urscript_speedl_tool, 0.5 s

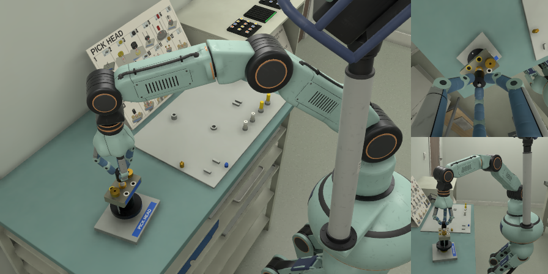R -207 840 730, 0 100 1, 100 0 -6, 20, tips 0 -19 146, 15 9 146, -16 8 146. Base. Camera 1041, 1 70 71, 100 -1 0

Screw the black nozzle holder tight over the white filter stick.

speedl(in_tool([-0.002, 0.000, 0.010, 0.00, 0.00, 0.00]), a=5)
rq_move(245)
set_thumb([0.000, 0.000, 0.000])
set_index([0.000, 0.000, 0.000])
set_middle([0.000, 0.000, 0.000])
set_base([0.000, 0.000, 0.000])
